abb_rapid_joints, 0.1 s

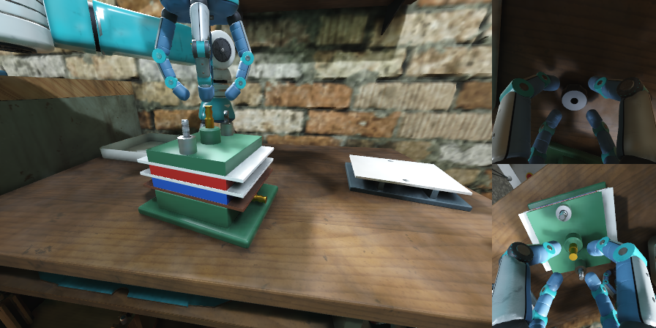R joints 116 11 -75 71 106 -90 66, 413 109 168, 0 0 -100, 95 30 0, 43, tips 0 -29 123, 29 0 123, 0 28 123, -29 0 123. L joints 89 35 -75 62 -91 86 16, 598 162 25, -1 1 -100, 87 -49 -1, 48, tips 0 30 123, 30 0 123, 0 -30 123, -31 0 123. Torso joints 266. Base. Head 10 22. Camera 171 16 170, 91 16 -38, 18 -98 0
T_ROB_R: MoveAbsJ [116.2,11.5,-75.3,71.0,106.4,-90.5,66.4], vmax, fine, tool0;
T_ROB_R: g_MoveTo 43.5;
T_ROB_R: Set_thumb [0.0,-28.7,123.3];
T_ROB_R: Set_index [28.6,0.0,122.9];
T_ROB_R: Set_middle [0.0,28.2,123.3];
T_ROB_R: Set_ring [-28.5,0.0,123.2];
T_ROB_L: MoveAbsJ [88.9,35.1,-74.5,62.4,-91.1,86.4,15.7], vmax, fine, tool0;
T_ROB_L: g_MoveTo 47.5;
T_ROB_L: Set_thumb [0.0,30.4,123.0];
T_ROB_L: Set_index [30.2,0.0,123.1];
T_ROB_L: Set_middle [0.0,-30.5,123.0];
T_ROB_L: Set_ring [-30.5,0.0,123.0];
Set_torso [266.1];
Set_base [0.0,0.0,0.0];
Set_head [10.1,22.0];

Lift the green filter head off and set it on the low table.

T_ROB_R: MoveAbsJ [114.0,11.0,-76.5,72.3,104.6,-88.5,67.1], vmax, fine, tool0;
T_ROB_R: g_MoveTo 43.8;
T_ROB_R: Set_thumb [0.0,-28.9,123.4];
T_ROB_R: Set_index [28.9,0.0,123.0];
T_ROB_R: Set_middle [0.0,28.3,123.0];
T_ROB_R: Set_ring [-29.0,0.0,122.9];
T_ROB_L: MoveAbsJ [90.6,38.0,-73.5,64.9,-89.8,88.8,15.8], vmax, fine, tool0;
T_ROB_L: g_MoveTo 47.8;
T_ROB_L: Set_thumb [0.0,30.3,123.0];
T_ROB_L: Set_index [29.7,0.0,122.7];
T_ROB_L: Set_middle [0.0,-30.6,122.9];
T_ROB_L: Set_ring [-30.7,0.0,122.9];
